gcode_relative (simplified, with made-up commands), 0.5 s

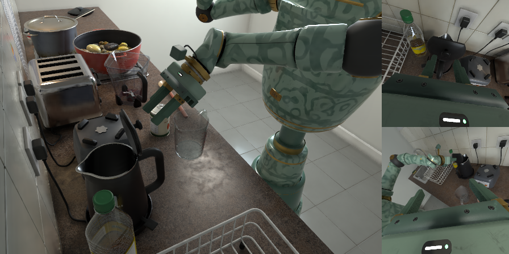R 344 -186 1442, 47 77 -43, 75 -61 -27, 110. L 615 140 1224, 76 10 -64, 14 -99 1, 41. Camera 741 645 1588, -32 -72 -61, -93 36 6

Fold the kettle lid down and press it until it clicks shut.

T2 G91 G1 X46.2 Y6.9 Z-6.5
